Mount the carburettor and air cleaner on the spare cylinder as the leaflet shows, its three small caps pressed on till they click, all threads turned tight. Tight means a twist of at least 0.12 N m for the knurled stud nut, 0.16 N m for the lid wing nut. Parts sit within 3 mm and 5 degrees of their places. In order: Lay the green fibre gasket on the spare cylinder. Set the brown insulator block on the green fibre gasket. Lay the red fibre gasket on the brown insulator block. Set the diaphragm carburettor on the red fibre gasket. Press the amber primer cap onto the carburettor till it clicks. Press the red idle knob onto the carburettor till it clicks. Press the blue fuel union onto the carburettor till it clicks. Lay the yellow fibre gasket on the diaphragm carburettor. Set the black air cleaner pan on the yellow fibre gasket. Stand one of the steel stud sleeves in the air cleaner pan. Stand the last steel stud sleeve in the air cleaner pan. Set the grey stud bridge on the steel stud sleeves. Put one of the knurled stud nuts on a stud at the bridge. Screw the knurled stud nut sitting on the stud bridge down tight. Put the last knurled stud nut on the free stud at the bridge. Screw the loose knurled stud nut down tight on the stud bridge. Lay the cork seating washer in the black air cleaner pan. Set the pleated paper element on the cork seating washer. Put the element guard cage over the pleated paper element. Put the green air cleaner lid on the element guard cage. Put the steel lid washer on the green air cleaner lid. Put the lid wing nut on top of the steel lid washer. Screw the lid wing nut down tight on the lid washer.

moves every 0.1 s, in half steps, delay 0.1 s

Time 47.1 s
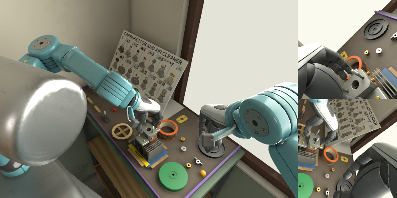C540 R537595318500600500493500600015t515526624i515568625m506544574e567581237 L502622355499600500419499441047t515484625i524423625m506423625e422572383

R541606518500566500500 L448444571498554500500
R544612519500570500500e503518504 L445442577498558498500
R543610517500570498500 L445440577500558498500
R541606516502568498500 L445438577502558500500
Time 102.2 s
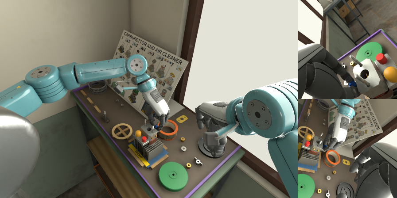C540 R535591318500600500485500599029t516517607i516577608m506544574e559580235 L510626358502600495425504565002t516466624i516443625m507455563e425588365

L500490500
L500492500
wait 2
L500500500
L500506500t502475490i505526488
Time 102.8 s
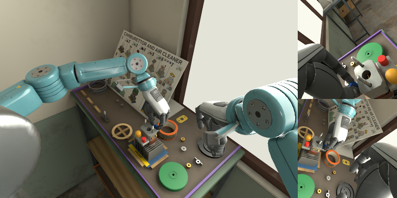C540 R535591318500600500485500599029t516517607i516577608m506544574e559580235 L510625358501600496425504566002t516466624i516443625m507455563e425588364

Lt500491497i501509497
Lt500501500i500499500
Lt500501500i500499500
Lt500502500i500498500
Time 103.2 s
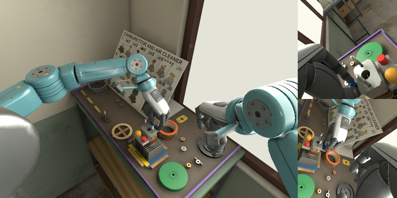C540 R535591318500600500484500599029t516517607i516577608m506544574e559580235 L510626358502600496425504566004t516467624i516442626m507455563e425588364

Lt500502500i500498500
Lt500505500i499494500m500500502
Lm500500504
Lt500502500m500501504
